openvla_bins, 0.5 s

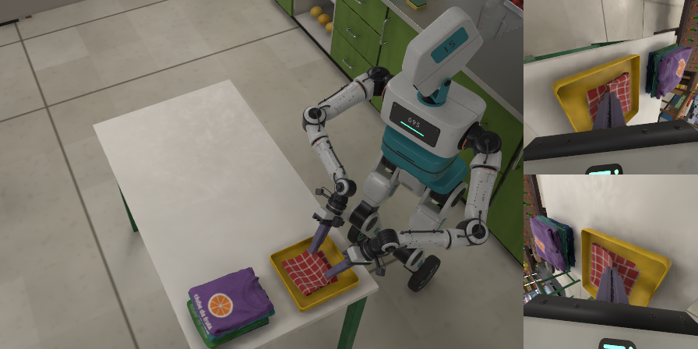R 185 272 1983, -41 87 26, 69 12 71, 3. L 238 347 1919, -66 52 54, -69 -13 -71, 3. Base. Camera 2557, -1 -64 -77

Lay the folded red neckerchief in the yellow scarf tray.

130 128 130 128 129 127 0 130 128 129 129 128 128 0 128 128 128
